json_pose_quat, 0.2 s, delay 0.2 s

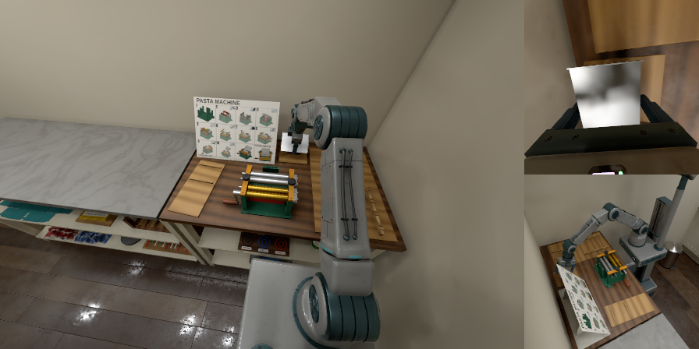R 752 94 67, 30 0 -95, -95 -1 -30, 101. Base. Camera 2 161 657, 65 9 -75, 14 -99 0
{"arm": {"position": [0.752, 0.094, 0.067], "rotation": [0.108, -0.701, 0.697, -0.107], "gripper": 0.101}, "base": [0.000, 0.000, 0.000]}

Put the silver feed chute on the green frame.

{"arm": {"position": [0.753, 0.094, 0.130], "gripper": 0.092}}
